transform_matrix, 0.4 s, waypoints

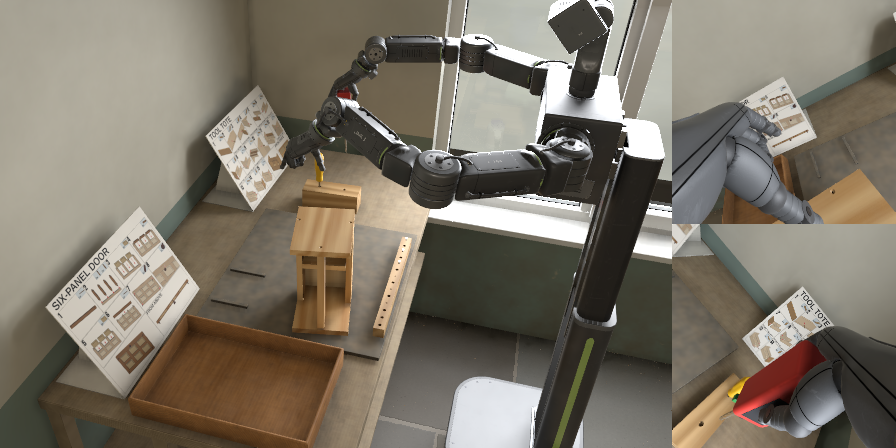R 706 -312 1200, -4 1 -100, 98 21 -4, 36, tips 13 15 104, 17 62 105, 3 64 105, -11 54 102, -24 60 92. L 675 199 1277, 2 -16 -99, -98 -20 1, 60, tips 13 10 103, 13 -88 104, 5 -37 63, -8 -34 55, -18 -33 50. Base. Camera 215 1551 2134, 21 -78 -58, -96 -27 2
right matrix: -0.214 0.976 -0.042 0.706 0.977 0.215 0.010 -0.312 0.018 -0.039 -0.999 1.200; gripper: 0.036; thumb: 0.013 0.015 0.104; index: 0.017 0.062 0.105; middle: 0.003 0.064 0.105; ring: -0.011 0.054 0.102; little: -0.024 0.060 0.092
left matrix: 0.196 -0.980 0.024 0.675 -0.966 -0.197 -0.165 0.199 0.166 0.009 -0.986 1.277; gripper: 0.060; thumb: 0.013 0.010 0.103; index: 0.013 -0.088 0.104; middle: 0.005 -0.037 0.063; ring: -0.008 -0.034 0.055; little: -0.018 -0.033 0.050
base: 0.000 0.000 0.000

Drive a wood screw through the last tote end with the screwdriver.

right matrix: -0.214 0.976 -0.040 0.705 0.977 0.215 0.012 -0.315 0.021 -0.037 -0.999 1.201; gripper: 0.021; thumb: 0.019 0.060 0.082; index: 0.017 0.030 0.092; middle: 0.004 0.044 0.097; ring: -0.010 0.058 0.102
left matrix: 0.196 -0.980 0.025 0.673 -0.967 -0.197 -0.164 0.195 0.165 0.008 -0.986 1.279; gripper: 0.061; thumb: 0.012 0.010 0.104; index: 0.013 -0.090 0.103
base: 0.010 0.026 0.000
